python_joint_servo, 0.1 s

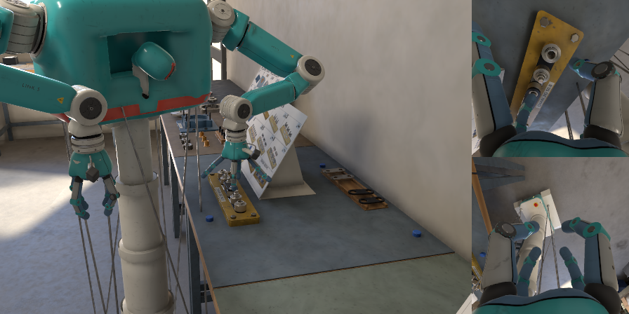R joints 73 64 -98 134 68 -67 -116, 293 -239 201, -1 0 -100, -90 -43 1, 44, tips 0 -29 123, 29 0 123, 0 29 123, -29 0 123. L joints 37 52 -85 134 -140 83 45, 204 211 106, 0 0 -100, 67 -74 0, 68, tips 0 41 123, 94 0 110, 0 -41 123, -96 0 109. Torso joints 668. Base. Camera 1090 -533 597, -72 60 -34, 64 76 -1
right.servo_j([1.277, 1.109, -1.717, 2.331, 1.187, -1.162, -2.027])
right.gripper.move(0.044)
right.move_thumb(0.000, -0.029, 0.123)
right.move_index(0.029, 0.000, 0.123)
right.move_middle(0.000, 0.029, 0.123)
right.move_ring(-0.029, 0.000, 0.123)
left.servo_j([0.647, 0.912, -1.480, 2.345, -2.444, 1.441, 0.777])
left.gripper.move(0.068)
left.move_thumb(0.000, 0.041, 0.123)
left.move_index(0.094, 0.000, 0.110)
left.move_middle(0.000, -0.041, 0.123)
left.move_ring(-0.096, 0.000, 0.109)
torso.move(0.668)
base.move(0.000, 0.000, 0.000)

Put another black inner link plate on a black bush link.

right.servo_j([1.278, 1.108, -1.717, 2.326, 1.190, -1.161, -2.031])
right.move_index(0.028, 0.000, 0.123)
left.servo_j([0.673, 0.930, -1.474, 2.312, -2.406, 1.405, 0.710])
left.gripper.move(0.077)
left.move_thumb(0.000, 0.049, 0.123)
left.move_index(0.097, 0.000, 0.108)
left.move_middle(0.000, -0.049, 0.123)
left.move_ring(-0.096, 0.000, 0.108)
base.move(0.002, 0.000, 0.000)
